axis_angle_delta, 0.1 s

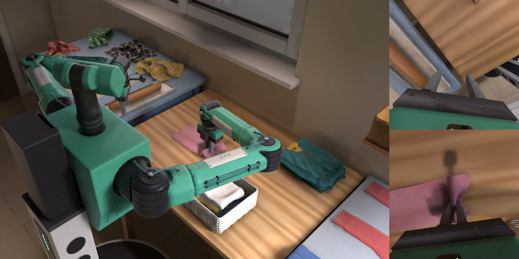R 564 2 19, 0 1 -100, 0 -100 -1, 11. L 384 354 143, 0 -1 -100, -72 -70 1, 60. Base. Camera -336 -861 1114, 54 57 -62, 73 -69 0

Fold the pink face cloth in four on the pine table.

right position: 0.0 0.5 1.0; rotation: -0.70 0.72 0.00 0.3; gripper: 0.6
left position: 0.1 0.0 0.0
